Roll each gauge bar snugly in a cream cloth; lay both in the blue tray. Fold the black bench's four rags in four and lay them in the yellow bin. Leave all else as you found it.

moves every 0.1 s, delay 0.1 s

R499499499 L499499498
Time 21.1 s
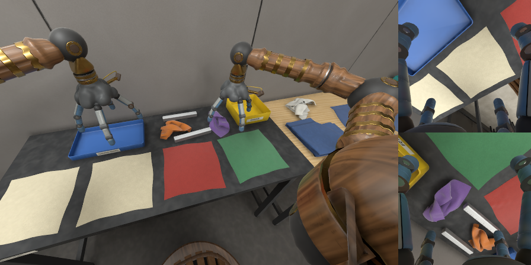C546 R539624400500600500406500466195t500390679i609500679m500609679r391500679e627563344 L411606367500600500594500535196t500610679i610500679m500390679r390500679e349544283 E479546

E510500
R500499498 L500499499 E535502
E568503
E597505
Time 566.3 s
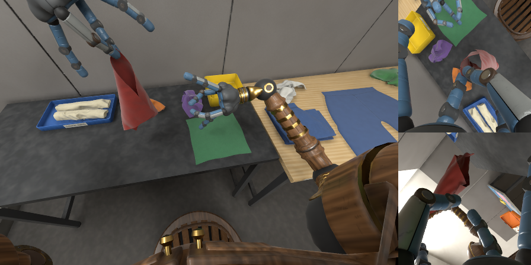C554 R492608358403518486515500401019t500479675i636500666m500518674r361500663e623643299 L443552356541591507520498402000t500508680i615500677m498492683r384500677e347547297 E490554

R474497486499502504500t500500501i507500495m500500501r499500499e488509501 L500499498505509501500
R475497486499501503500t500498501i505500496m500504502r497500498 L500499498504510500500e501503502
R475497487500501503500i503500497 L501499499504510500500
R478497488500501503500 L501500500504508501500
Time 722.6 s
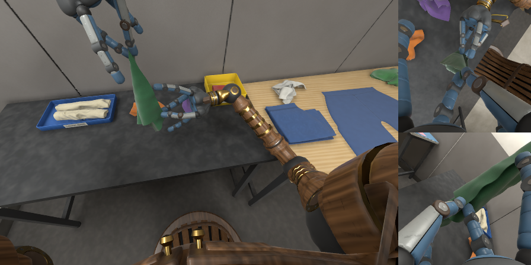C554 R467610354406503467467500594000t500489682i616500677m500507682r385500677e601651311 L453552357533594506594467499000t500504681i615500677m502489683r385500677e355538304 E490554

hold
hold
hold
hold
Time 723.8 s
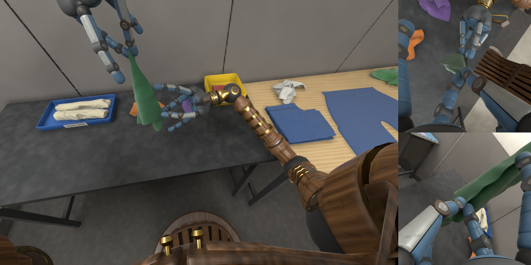C554 R468610354406505467467500594000t500489682i616500677m500507682r385500677e602650311 L453552357534594506594466500000t500504681i615500677m502489683r385500677e355538304 E490554

R520491505503503488500 L501502499496488500500
R523490505504504486500 L501502500495486499500
R524489506504504485500 L501503500495485499500
R524489507504504485500 L501503499495484499500
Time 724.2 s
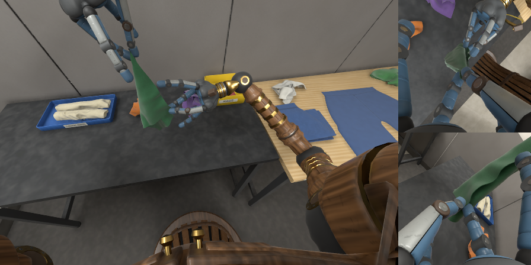C554 R476607357407523472472501596000t500489682i616500677m500507682r385500677e614638317 L453553357533594506592466519000t500504681i615500677m501489683r385500677e354535302 E490554

R524489507504503485500 L501503499495484498500
R524489508503503486500e522458515 L501502499494484498500
R523490509502503487500e520459513 L501502500494484499500
R523490510502503488500e516461511 L501502500495485499500
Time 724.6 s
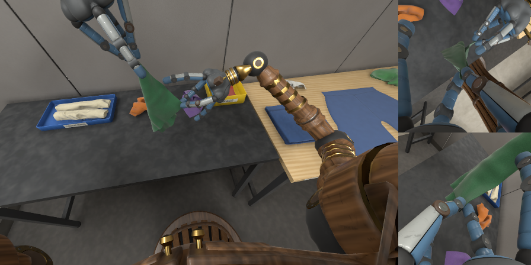C554 R487603361413544479478502598000t500489682i616500677m500507682r385500677e625620323 L454555357534594506583467544000t500504681i615500677m501489683r385500677e353533299 E490554

R523490510502502488500 L502503500495485499500
R523490511502502488500 L505505502495484499500
R523490511502503487500 L508509505495484499500
R523490511502503487500 L510510506495485499500
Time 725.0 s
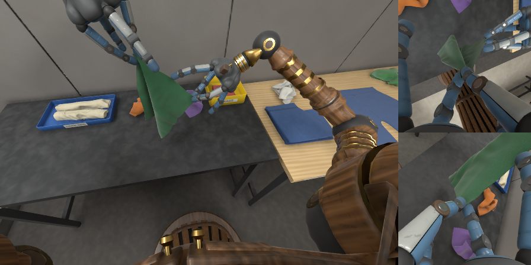C554 R499599367423562485483503599000t500489682i616500677m500507682r385500677e633599328 L456558359533594506567472568000t500504681i615500677m501489683r385500677e354528298 E490554

R522490511502503487500 L510509506495485499500
R522491510502503488500e506462506 L511509507495484499500
R523491510502502488500 L511510506495484498500
R523491510502502488500 L511509506495485498500
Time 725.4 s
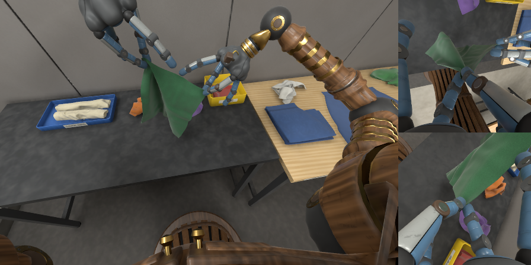C554 R509596372434575489488503599000t500489682i616500677m500507682r385500677e636587329 L460562362533594506551477583000t500504681i615500677m501489683r385500677e356526299 E490554

R523492509502502488500 L510509506495485499500
R524493509502502488500 L512509506495485500500e510501512
R524493509501501489500 L515510506496487501500e513508519
R524494509501501489500 L518512508497490503500e519503522
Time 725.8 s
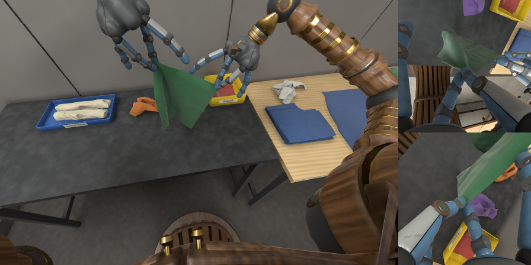C554 R520593376448585493491502600000t500489682i616500677m500507682r385500677e638574330 L465566365533594505530484594000t500504681i615500677m500489683r385500677e359524303 E490554

R524494508501501489500 L522513509498493506500e525504527
R524494507502501489500 L524512509499494507500e529507530
R524494508502501489500 L525513508498494507500e531501527
R524494507501501489500 L524512508498494507500e533494523
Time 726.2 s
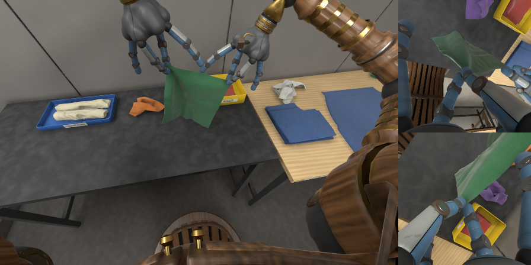C554 R532591381462593495493502600000t500489682i616500677m500507682r385500677e639563329 L474572370525597505518490598000t500504681i615500677m500489683r385500677e369526313 E490554

R524494507501501489500 L524512508499494507500e534502525
R524494507501501489500 L524512508499494507500e534511527
R523494508501501489500 L523513508498494507500e536507524
R523494508502501488500e497473498 L523513508498494507500
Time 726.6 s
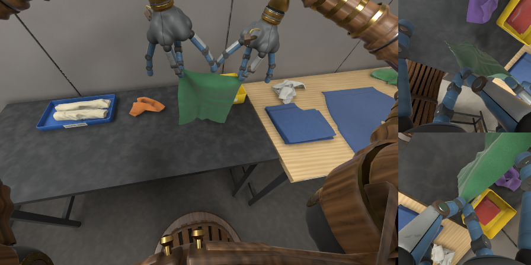C554 R543589384478597497495502600000t500489682i616500677m500507682r385500677e639554328 L485578374514599503510495599000t500505681i615500677m500489683r385500677e384526324 E490554

R523494507502501489500e497460493 L524512508499494506500
R520494506501501491500e497467494 L520509506499495505500
R516495504501501492500e496483499 L516508505499496505500
R511496503501500494500e495491502 L511506504500497504500
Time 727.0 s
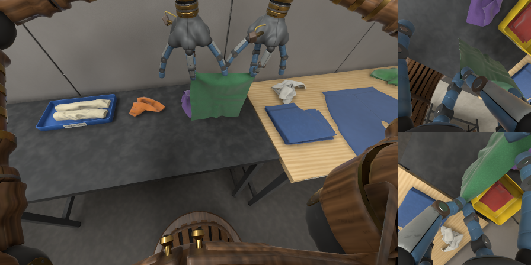C554 R555587389494600499497501600000t500489682i616500677m500507682r385500677e638539325 L496584378503600500500500600000t500505681i615500677m500489683r385500677e402525332 E490554

R507497503501500496500 L507504502500498502500
L503501500
hold
R499499498 L499499498501500500500
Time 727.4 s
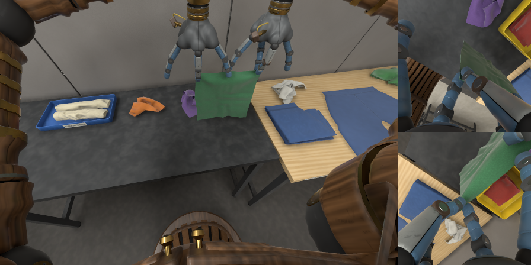C554 R558586390499600500497500600000t500489682i616500677m500507682r385500677e637537324 L499586379500600500498500600000t500505681i615500677m500489683r385500677e406525333 E490554

hold
hold
L499499499
hold
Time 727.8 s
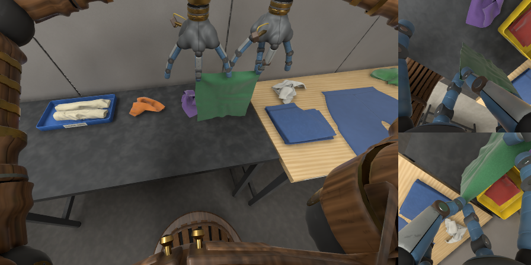C554 R558586390499600500497500600000t500489682i616500677m500507682r385500677e637537324 L499586379499600500498500600000t500505681i615500677m500489683r385500677e406525333 E490554

hold
hold
hold
hold
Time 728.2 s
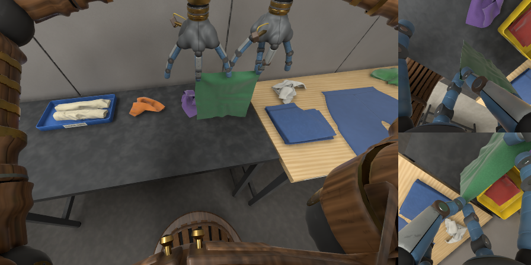C554 R558586390499600500497500600000t500489682i616500677m500507682r385500677e637537324 L499586379499600500498500600000t500505681i615500677m500489683r385500677e406525333 E490554

hold
hold
hold
hold
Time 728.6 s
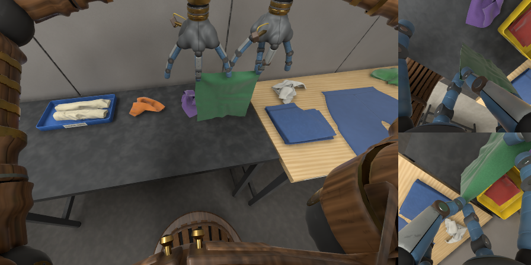C554 R558586390499600500497500600000t500489682i616500677m500507682r385500677e637537324 L499586379499600500498500600000t500505681i615500677m500489683r385500677e406525333 E490554

hold
hold
hold
hold
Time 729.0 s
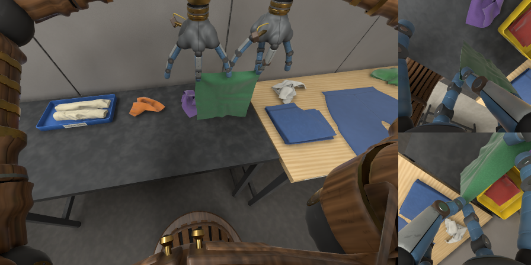C554 R558586390499600500497500600000t500489682i616500677m500507682r385500677e637537324 L499586379499600500498500600000t500505681i615500677m500489683r385500677e406525333 E490554

hold
hold
hold
hold
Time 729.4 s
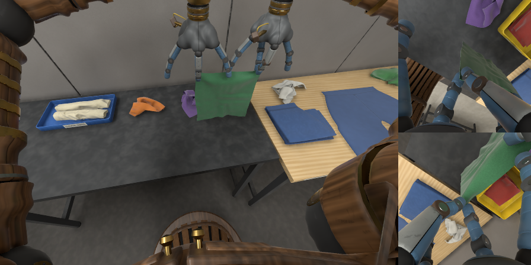C554 R558586390499600500497500600000t500489682i616500677m500507682r385500677e637537324 L499586379499600500498500600000t500505681i615500677m500489683r385500677e406525333 E490554

hold
hold
hold
hold
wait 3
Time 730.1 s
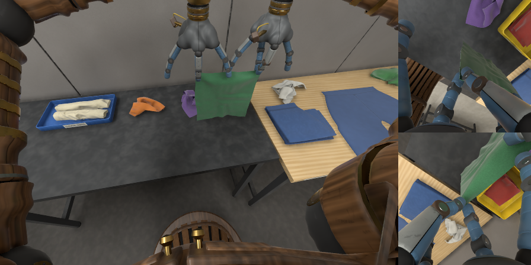C554 R558586390499600500497500600000t500489682i616500677m500507682r385500677e637537324 L499586379499600500498500600000t500505681i615500677m500489683r385500677e406525333 E490554

hold
hold
hold
hold
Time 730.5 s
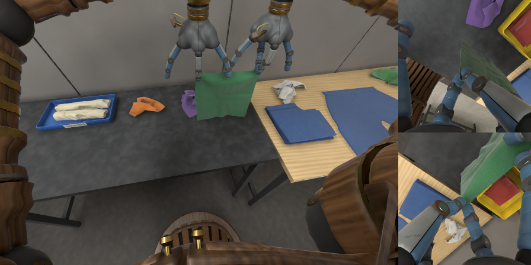C554 R558586390499600500497500600000t500489682i616500677m500507682r385500677e637537324 L499586379499600500498500600000t500505681i615500677m500489683r385500677e406525333 E490554

hold
hold
hold
hold
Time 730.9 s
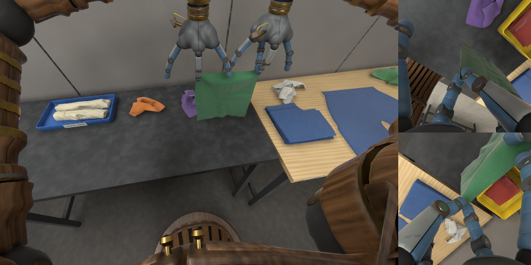C554 R558586390499600500497500600000t500489682i616500677m500507682r385500677e637537324 L499586379499600500498500600000t500505681i615500677m500489683r385500677e406525333 E490554

hold
hold
hold
hold
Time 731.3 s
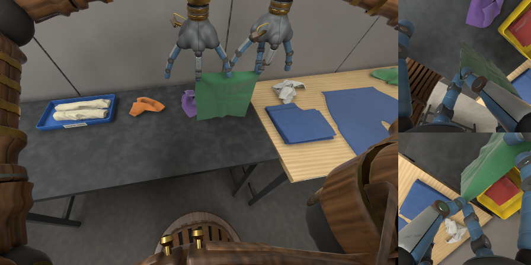C554 R558586390499600500497500600000t500489682i616500677m500507682r385500677e637537324 L499586379499600500498500600000t500505681i615500677m500489683r385500677e406525333 E490554

hold
hold
hold
hold
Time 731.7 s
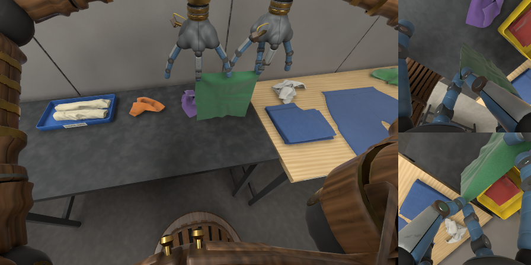C554 R558586390499600500497500600000t500489682i616500677m500507682r385500677e637537324 L499586379499600500498500600000t500505681i615500677m500489683r385500677e406525333 E490554

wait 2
R499503499 L498503499
R499508500 L498508500
R499512501 L497513501
R499515501 L497516501
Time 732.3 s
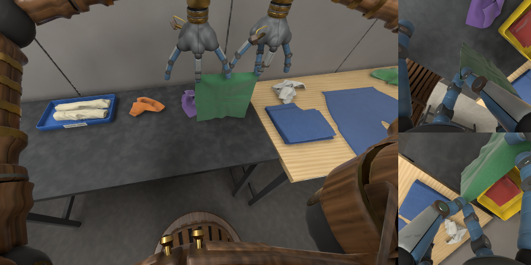C554 R558589390499600500497500600000t500489682i616500677m500507682r385500677e637538325 L499589380499600500498500600000t500505681i615500677m500489683r385500677e405526333 E490554

R500518499 L497518498
R501519495 L498519494
R501518490e505508497 L499517489
R501515486 L501515486
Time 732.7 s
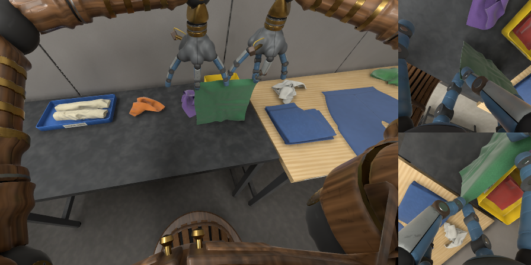C554 R559598389499600500497500600000t500489682i616500677m500507682r385500677e639543325 L498597379499600500498500600000t500505681i615500677m500489683r385500677e404530334 E490554

R502514484 L501514484
R502514483 L501515483
R502513483 L502514483
R502513483 L502513483
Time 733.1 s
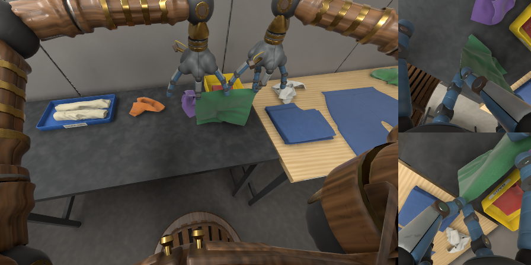C554 R560605383499600500497500600000t500489682i616500677m500507682r385500677e643546321 L499604372499600501498499600000t500505681i615500677m500489683r385500677e402532334 E490554

R502513483 L502513483
R502513483 L501513483
R502513483 L501513483
R502512482e505504493 L501513483
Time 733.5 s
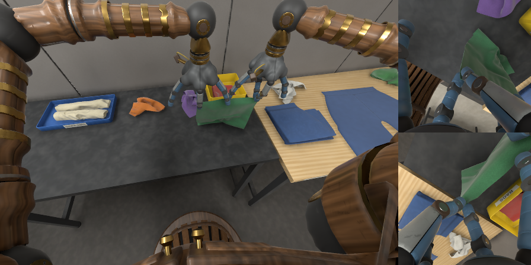C554 R561611376499600500497500600000t500489682i616500677m500507682r385500677e646550317 L500610365499600501498499600000t500505681i615500677m500489683r385500677e401534335 E490554

R503512482e505503492 L502513482
R502512483e505507493 L502513482
R502513483e506511493 L502513483
R502513483 L502512483
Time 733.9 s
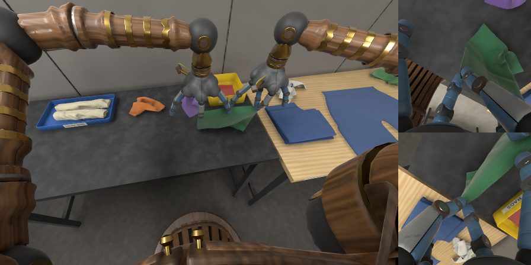C554 R562616369499600500497500600000t500489682i616500677m500507682r385500677e650552313 L501616358499600500498500600000t500505681i615500677m500489683r385500677e400536335 E490554

R502513482 L502513482
R503512482 L501513482
R502512483 L501513482
R502513483 L502513483
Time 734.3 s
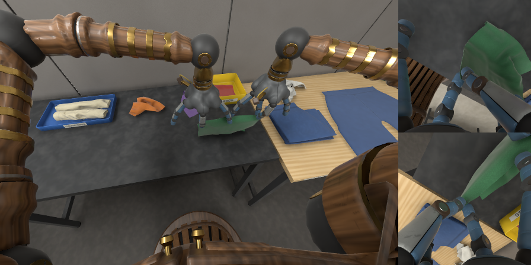C554 R563623361499600500497500600000t500489682i616500677m500507682r385500677e653557309 L502622351499600501498499600000t500505681i615500677m500489683r385500677e400537336 E490554

R502513483 L502513483
R502513482 L502513482
R503513482e504504491 L502513483
R502512483e505506491 L502513483
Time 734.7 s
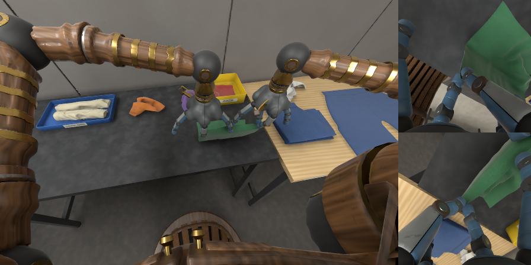C554 R565630353499600500497500600000t500489682i616500677m500507682r385500677e656560303 L504629343499600500498500600000t500505681i615500677m500489683r385500677e402540337 E490554

R502512483e505510491 L501513482
R502513483e504508491 L501513483e504512504
R502511485e503507493 L502511485e503512503
R501508488 L501508488
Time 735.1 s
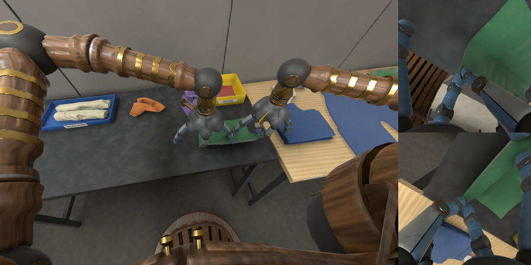C554 R565636347499600500497500600000t500489682i616500677m500507682r385500677e658564299 L504636337499600500498500600000t500505681i615500677m500489683r385500677e403543338 E490554

R501505491 L500505491
R500504493 L500505493
R500502496
L499500498
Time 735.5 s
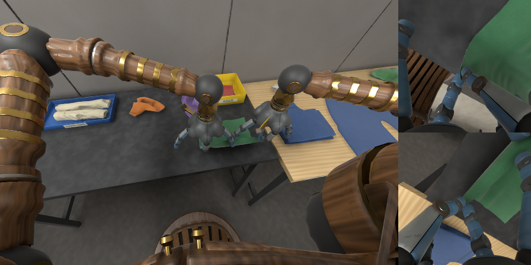C554 R566638344499600500497500600000t500489682i616500677m500507682r385500677e659566297 L505638333499600500498500600000t500505681i615500677m500489683r385500677e404545339 E490554

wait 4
R499499499
hold
R499498499
hold
hold
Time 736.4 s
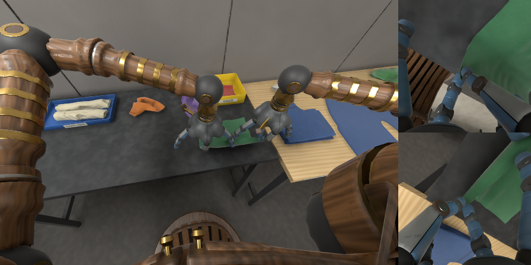C554 R566638344499600500497500600000t500489682i616500677m500507682r385500677e659566297 L505638333500600500498500600000t500505681i615500677m500489683r385500677e404545339 E490554

hold
hold
hold
hold
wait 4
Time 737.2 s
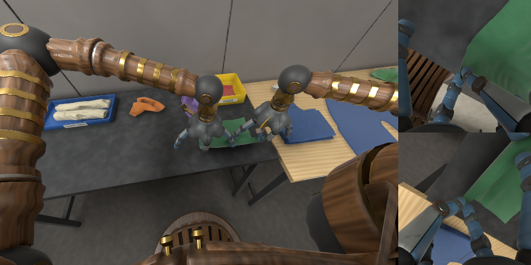C554 R566638344499600500497500600000t500489682i616500677m500507682r385500677e659566297 L505638333500600500498500600000t500505681i615500677m500489683r385500677e404545339 E490554

hold
hold
hold
hold
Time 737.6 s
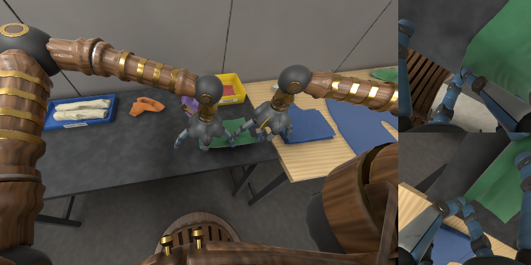C554 R566638344499600500497500600000t500489682i616500677m500507682r385500677e659566297 L505638333500600500498500600000t500505681i615500677m500489683r385500677e404545339 E490554

hold
hold
hold
hold
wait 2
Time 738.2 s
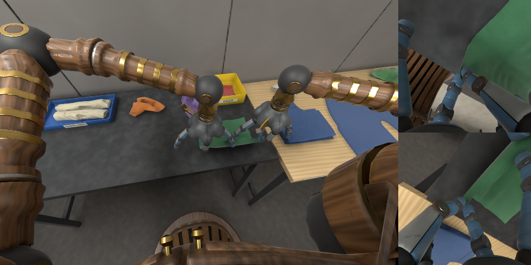C554 R566638344499600500497500600000t500489682i616500677m500507682r385500677e659566297 L505638333500600500498500600000t500505681i615500677m500489683r385500677e404545339 E490554

hold
hold
hold
hold
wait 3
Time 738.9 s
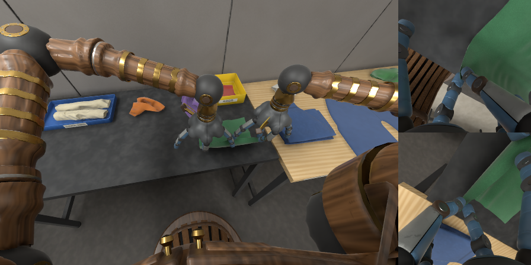C554 R566638344499600500497500600000t500489682i616500677m500507682r385500677e659566297 L505638333500600500498500600000t500505681i615500677m500489683r385500677e404545339 E490554

hold
hold
hold
hold
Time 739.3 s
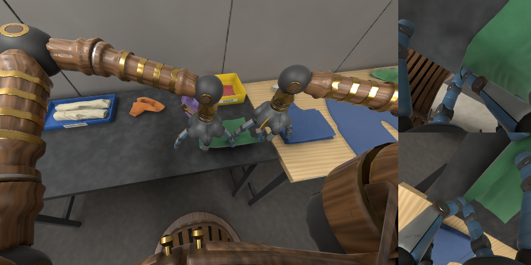C554 R566638344499600500497500600000t500489682i616500677m500507682r385500677e659566297 L505638333500600500498500600000t500505681i615500677m500489683r385500677e404545339 E490554

hold
hold
hold
hold
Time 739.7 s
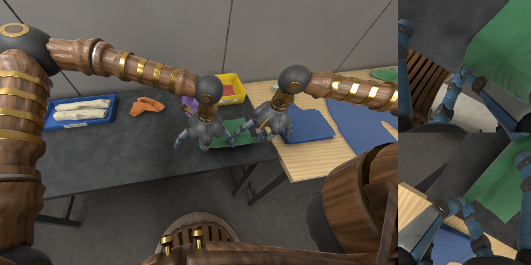C554 R566638344499600500497500600000t500489682i616500677m500507682r385500677e659566297 L505638333500600500498500600000t500505681i615500677m500489683r385500677e404545339 E490554

hold
hold
hold
hold
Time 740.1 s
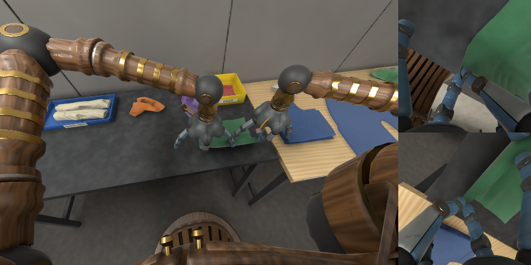C554 R566638344499600500497500600000t500489682i616500677m500507682r385500677e659566297 L505638333500600500498500600000t500505681i615500677m500489683r385500677e404545339 E490554

hold
hold
hold
hold
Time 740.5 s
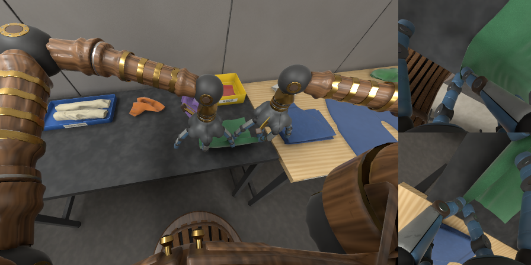C554 R566638344499600500497500600000t500489682i616500677m500507682r385500677e659566297 L505638333500600500498500600000t500505681i615500677m500489683r385500677e404545339 E490554

hold
hold
hold
hold
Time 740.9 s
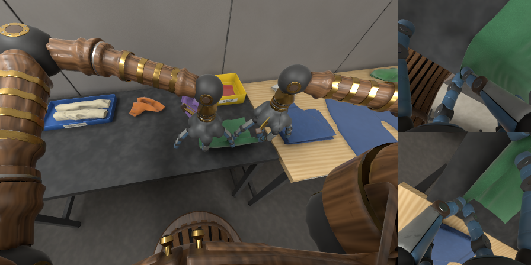C554 R566638344499600500497500600000t500489682i616500677m500507683r385500677e659566297 L505638333500600500498500600000t500505681i615500677m500489683r385500677e404545339 E490554

hold
hold
hold
hold
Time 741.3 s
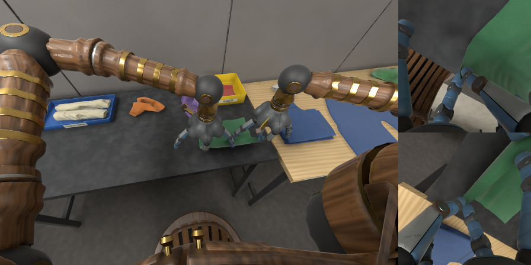C554 R566638344499600500497500600000t500489682i616500677m500507683r385500677e659566297 L505638333500600500498500600000t500505681i615500677m500489683r385500677e404545339 E490554

hold
hold
hold
hold
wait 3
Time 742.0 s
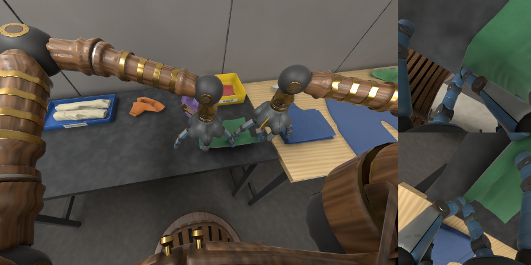C554 R566638344499600500497500600000t500489682i616500677m500507683r385500677e659566297 L505638333500600500498500600000t500505681i615500677m500489683r385500677e404545339 E490554

hold
hold
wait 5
R499498502499500499500 L499498502499499500500
R498496506 L498496506498499500500
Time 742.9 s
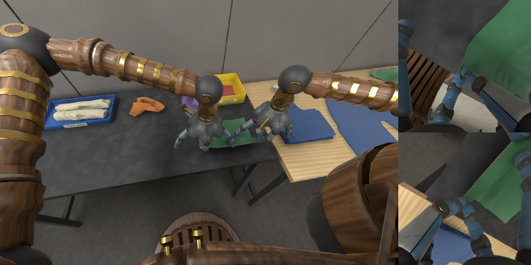C554 R566638344499600500497500600000t500489682i616500677m500507683r385500677e659566297 L505638333499600500498500600000t500505681i615500677m500489683r385500677e404545339 E490554

R497494510498500499500 L497494509497500499500
R497493512496500499500 L497493511497500499500
R497492514496500499500 L497492514497500499500
R497491515496500500500 L498491514496500499500
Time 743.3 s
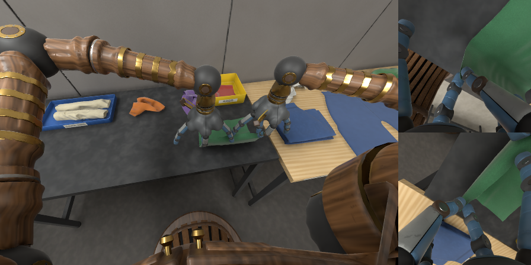C554 R565636349500600495497505600000t500489682i616500677m500507682r385500677e657564302 L504635338500600496497504600000t500505681i615500677m500489683r385500677e402546338 E490554

R498491516496500499500 L498491515496500499500
R498492516496500499500 L497493516496500500500
R497495517496500499500e488494519 L497495516495500500500
R497497517496500499500 L497497516495500499500
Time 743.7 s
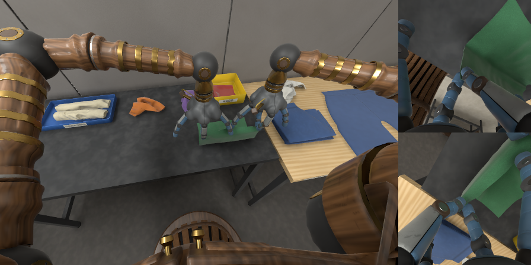C554 R565632357501599488497512599000t500489682i616500677m500507682r385500677e653562309 L504632345501599489497511599000t500505681i615500677m500489683r385500677e401547338 E490554

R496499518495500499500 L496500517495500499500
R497501518495500499500 L497501517495500499500
R497504517495500498500 L497504516495500499500
R497505516495500498500 L497506515495500499500
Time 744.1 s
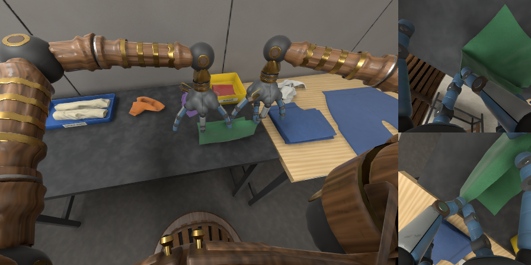C554 R563632365503598479497521598000t500489682i616500677m500507682r385500677e646561319 L503632354503598479498521598000t500505681i615500677m500489683r385500677e401551339 E490554

R497506516495500499500 L497507515495500499500
R498507516495500499500 L497507515495500499500
R497508515495500499500e485504518 L497507514495499499500
R497508515496500499500e484503518 L497509514496499499500
